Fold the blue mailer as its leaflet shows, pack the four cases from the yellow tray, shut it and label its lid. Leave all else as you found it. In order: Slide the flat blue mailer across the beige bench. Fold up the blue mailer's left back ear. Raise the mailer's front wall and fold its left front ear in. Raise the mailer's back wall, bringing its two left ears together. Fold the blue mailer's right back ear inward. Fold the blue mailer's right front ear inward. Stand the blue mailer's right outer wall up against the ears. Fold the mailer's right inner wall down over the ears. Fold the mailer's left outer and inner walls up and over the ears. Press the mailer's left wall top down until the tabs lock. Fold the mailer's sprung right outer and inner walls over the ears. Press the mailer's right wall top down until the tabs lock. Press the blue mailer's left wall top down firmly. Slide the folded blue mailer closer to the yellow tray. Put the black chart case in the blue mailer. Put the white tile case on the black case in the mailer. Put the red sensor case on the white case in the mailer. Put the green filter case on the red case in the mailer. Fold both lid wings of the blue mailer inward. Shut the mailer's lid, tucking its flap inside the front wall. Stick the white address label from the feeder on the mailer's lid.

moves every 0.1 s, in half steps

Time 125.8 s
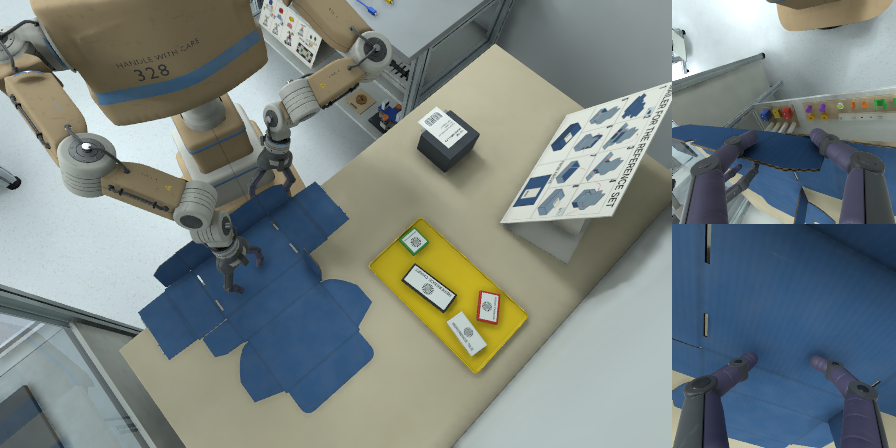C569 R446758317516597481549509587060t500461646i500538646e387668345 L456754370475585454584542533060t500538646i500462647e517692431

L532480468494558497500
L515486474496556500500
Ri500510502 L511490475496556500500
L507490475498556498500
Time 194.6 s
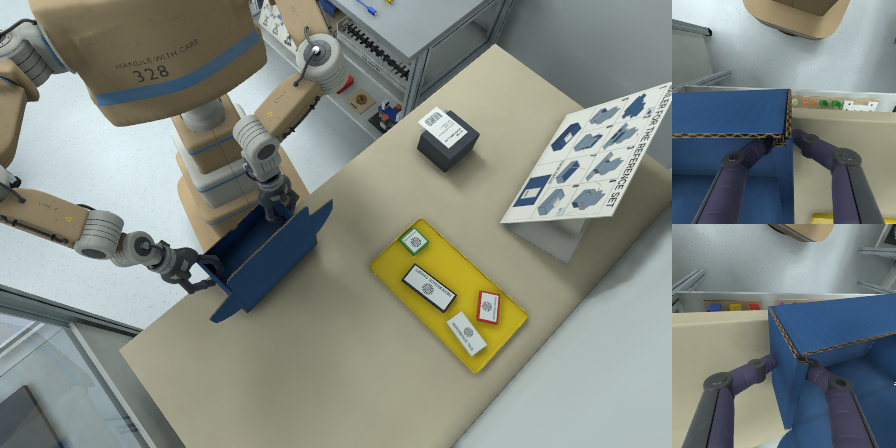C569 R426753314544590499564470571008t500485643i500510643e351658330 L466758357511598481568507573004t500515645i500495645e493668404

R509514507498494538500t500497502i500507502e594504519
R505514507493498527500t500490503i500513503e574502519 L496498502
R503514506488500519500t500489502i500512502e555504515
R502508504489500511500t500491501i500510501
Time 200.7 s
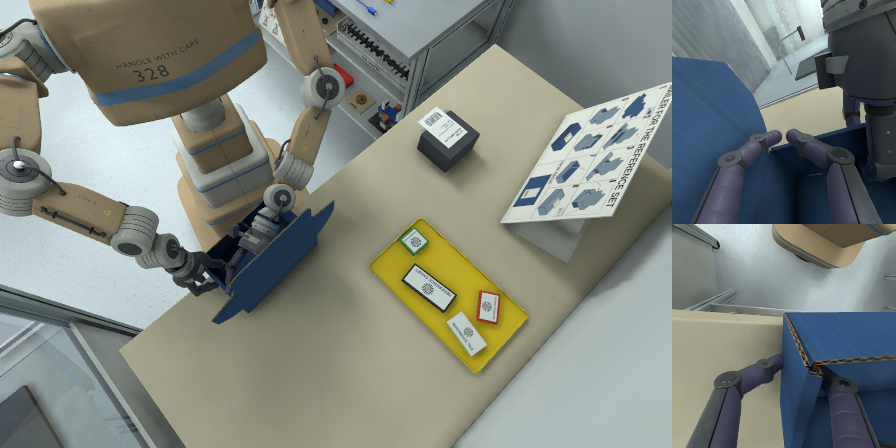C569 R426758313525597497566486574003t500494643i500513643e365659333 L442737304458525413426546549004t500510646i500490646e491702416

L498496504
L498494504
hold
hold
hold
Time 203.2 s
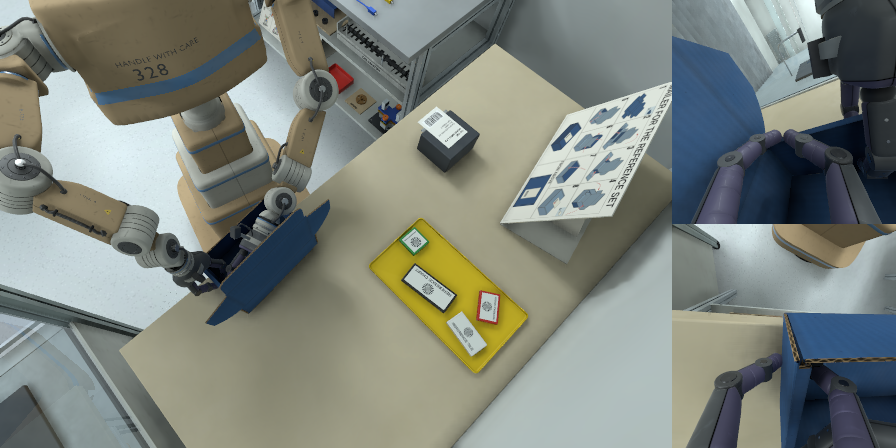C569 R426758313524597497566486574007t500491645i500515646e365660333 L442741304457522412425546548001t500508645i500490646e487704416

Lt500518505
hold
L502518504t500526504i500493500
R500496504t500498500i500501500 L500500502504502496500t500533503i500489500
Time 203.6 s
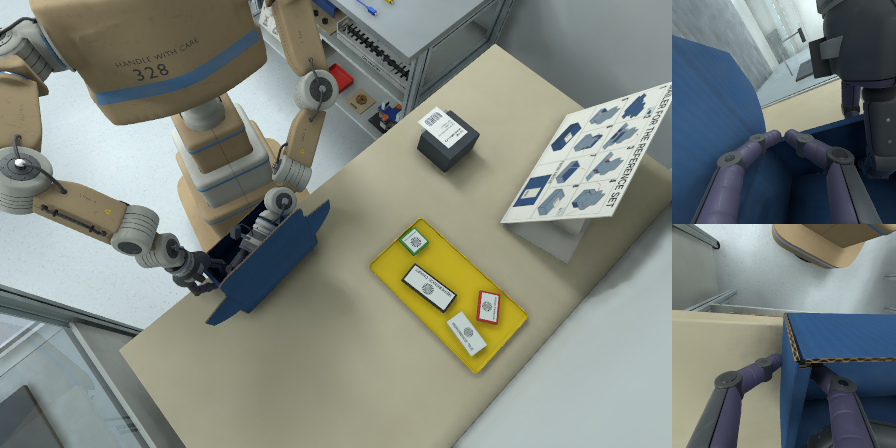C569 R426758313524597497566486574007t500491645i500515646e365660333 L442740303458522412425546548004t500510645i500489646e487704416

R499496506t500492500i500504500 L499478510507508493500t500534503e529472491
Rt500488501i500506501 L509458541511520477500t500531502i500493500
L528450572513528459500t500519501i500495500
L532458590516538446500t500489498i500506498
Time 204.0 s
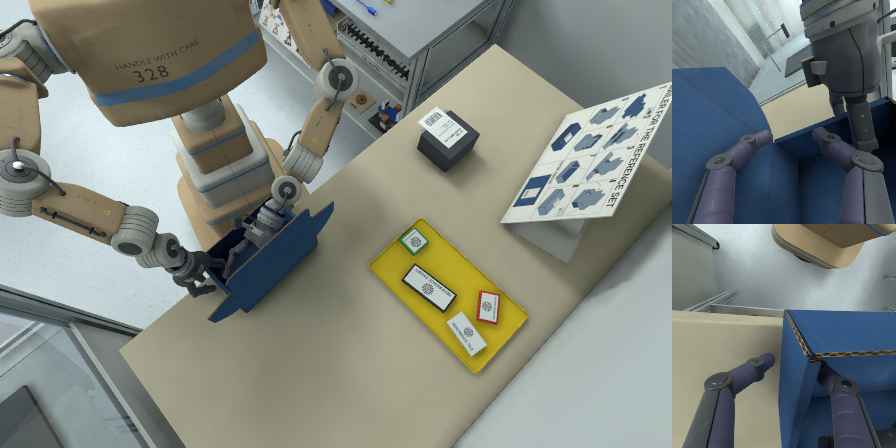C569 R426758313525597497566486573021t500482646i500519646e365659333 L444735309453532418435551557045t500542647i500479646e502694417

L527476596522546434500t500469494i500521492
L525486594524548430500t500501499i500500501e532378486
L523488593525548428500t500502500e505374474
L523492593527546429500t500500501i500492503e481382472
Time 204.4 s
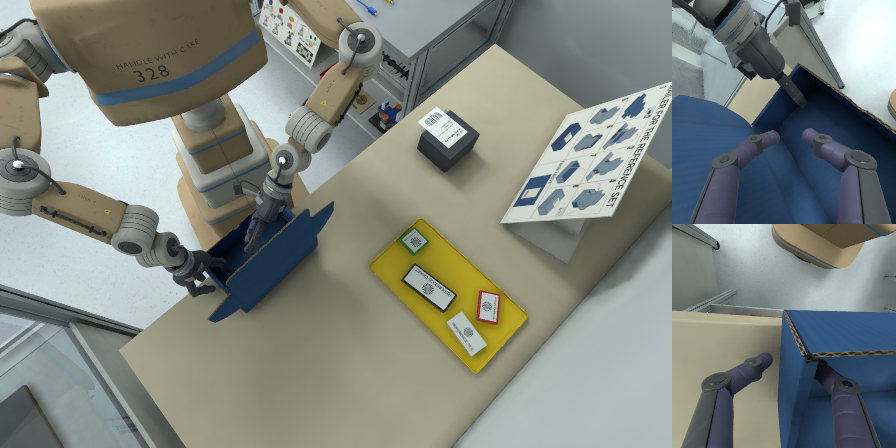C569 R426757313524597497566486574025t500479646i500521647e364659333 L450731329454565440485560578025t500530646i500487644e511669416

R500490500492500499500 L527492594527546427500t500481496i500512495
R515464494469504492500 L534498589527548429500t500496500i500497500
R525446491453508488500e492482499 L543508582525546428500t500500501i500497501
R519458494467506492500 L549512576525546426500t500502502i500491503
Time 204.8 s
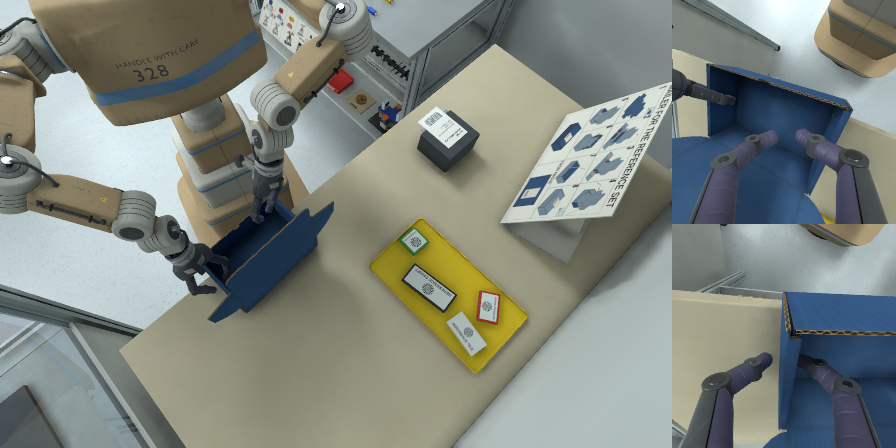C569 R429751311529593477568497573025t500479646i500521647e363656332 L458733351485594469547534581022t500523645i500484645e503650411

L549514564524540434500e427454471
L532506540515526459500
R500498502
L503498506502502496500i500499500
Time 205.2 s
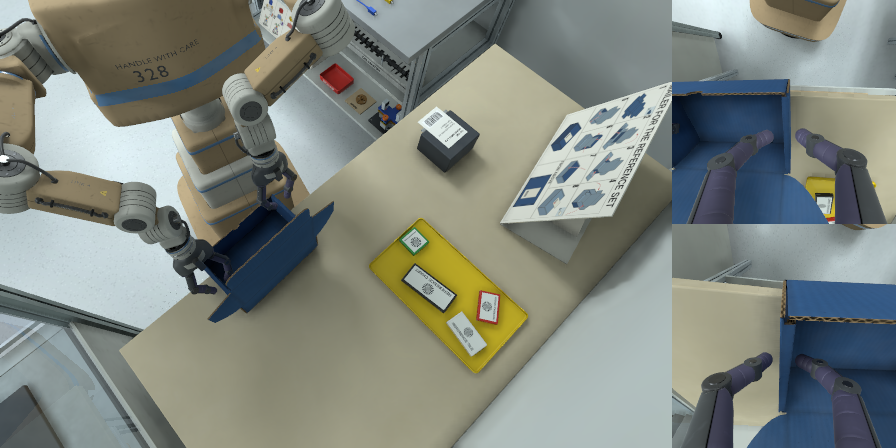C569 R430749310529592472569500573025t500479646i500521647e363655332 L465735360509597480569509572025t500521646i500480647e494644407

hold
L506500501
L533510496
L551520492
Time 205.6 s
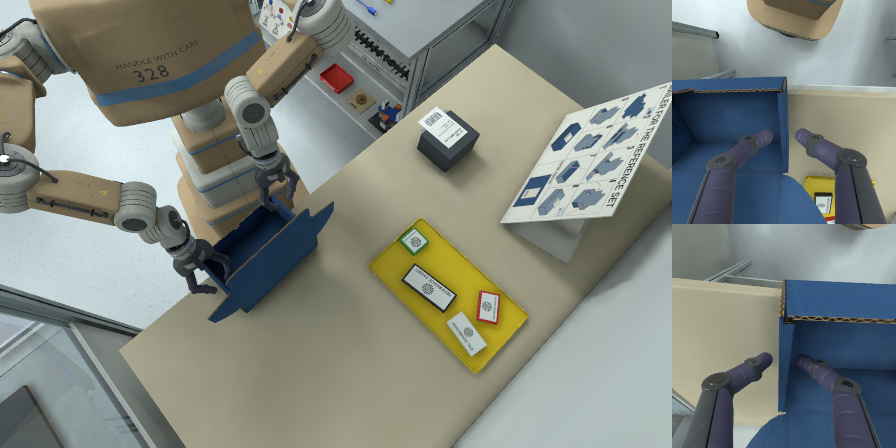C569 R430749311529592472569500573025t500479646i500521647e363655332 L467735359510598481569507572025t500521646i500479647e495644408

L535520496
L512516501
L500514504
L500512504
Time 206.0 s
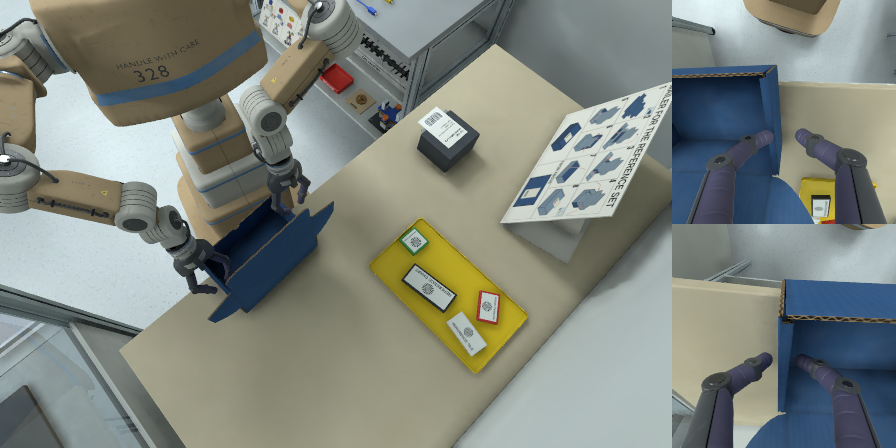C569 R430749311529592472569500573025t500479646i500521647e363655332 L473740358510598480569508572024t500521646i500480646e498647408

L501516506
L501520506i500498502
Li500497503
L503518508i500496504
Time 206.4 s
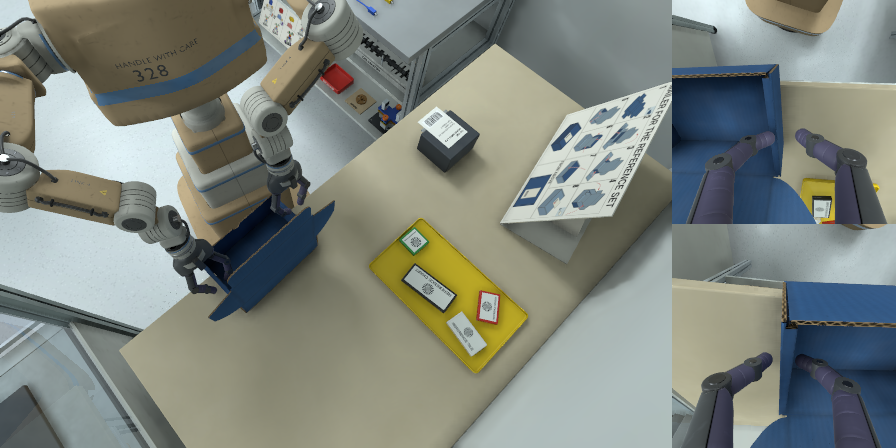C569 R430749311529592472569500573025t500479646i500521647e363656332 L473741358509597479569509572023t500521646i500482643e498648408

Li500495505
Li500494505
Li500494506
Li500494506
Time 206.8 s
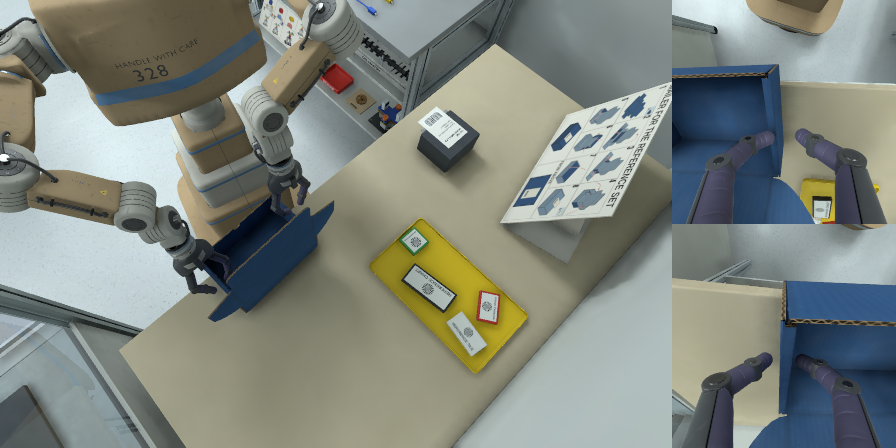C569 R430749311529592472569500573025t500479646i500521647e363656333 L473741358509597479569509572024t500521646i500481644e499648409

Li500493506
L503512508
L501498506
L491484507504498496500i500493505
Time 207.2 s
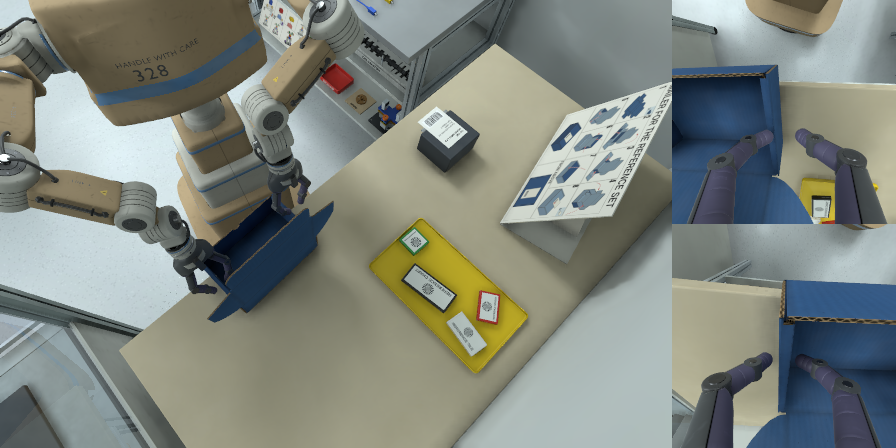C569 R430750311529592473569500573025t500479646i500521647e363656333 L474740358509597480569509572025t500521646i500479647e499648409

L460480511
L444492516i500501499
L467534508i500504497e474520483
L496572500i500505496
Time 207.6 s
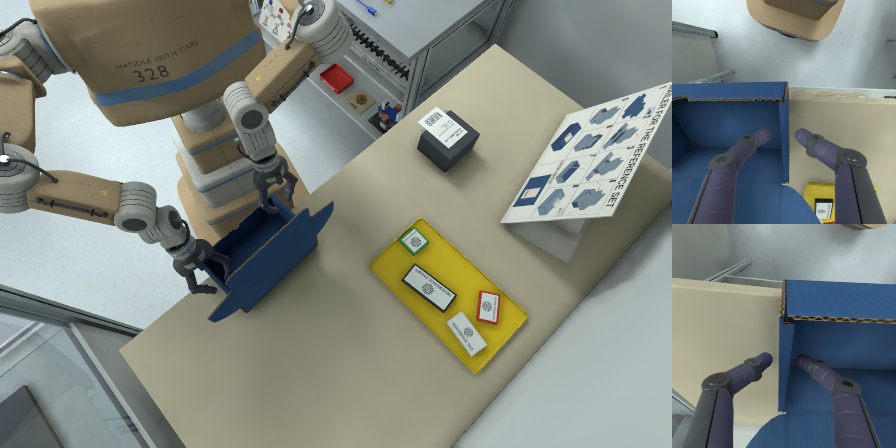C569 R430749311529591472569500573025t500479646i500521647e363655332 L466741360511598481568507573028t500521646i500477649e493648406

L511586493
L513578493i500501499
L506542497
hold
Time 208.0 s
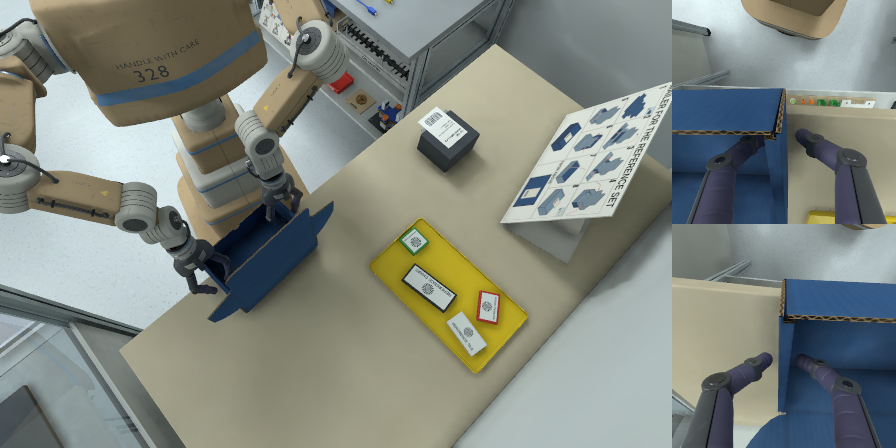C569 R430750311529592472569500573025t500479646i500521647e363655332 L468757358511598481568506573025t500521646i500479647e492659404

hold
hold
R497496506t500506500i500494500 L502498502t500495500i500505500
R495496507
